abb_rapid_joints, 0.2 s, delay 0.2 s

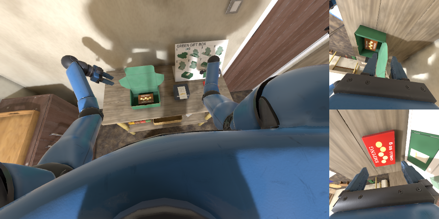R joints 30 34 56 -23 -83 73, 539 -581 879, -9 -40 -91, 98 -20 -1, 94. L joints 11 41 66 36 -111 -89, 644 205 1019, -2 -56 -83, 100 -1 -2, 40. Torso joints 734. Base. Head -16 67. Camera 86 -15 1635, 37 -11 -92, -28 -96 0
T_ROB_R: MoveAbsJ [30.1,34.4,55.8,-23.0,-83.0,72.9], vmax, fine, tool0;
T_ROB_R: g_MoveTo 93.5;
T_ROB_L: MoveAbsJ [11.4,40.7,66.2,36.1,-111.3,-89.4], vmax, fine, tool0;
T_ROB_L: g_MoveTo 40.1;
Set_torso [733.6];
Set_base [0.0,0.0,0.0];
Set_head [-16.0,67.1];

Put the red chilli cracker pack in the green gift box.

T_ROB_R: MoveAbsJ [29.9,36.5,45.6,-23.8,-75.9,76.8], vmax, fine, tool0;
T_ROB_L: MoveAbsJ [11.4,40.8,66.0,36.1,-111.2,-89.5], vmax, fine, tool0;
